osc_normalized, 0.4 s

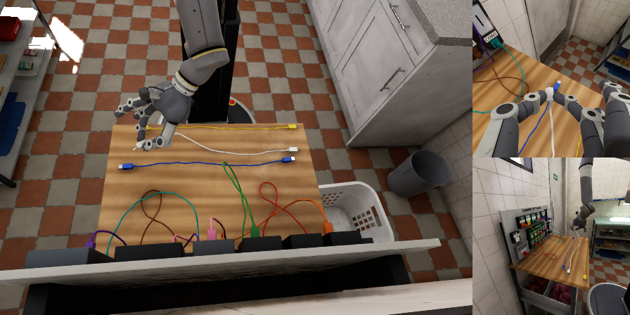R 458 -231 935, 30 -61 -73, -90 -43 -1, 10, tips 0 -20 176, 30 97 176, 0 13 178, -30 99 175. Camera 862 -120 1565, -45 17 -88, 16 98 11

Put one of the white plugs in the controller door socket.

[0.077, 0.230, 0.103, 0.010, 0.002, 0.443, 1.00, 0.000, 0.018, -0.010, 0.000, -0.013, 0.000, 0.000, -0.032, -0.019, 0.000, -0.013, 0.006]
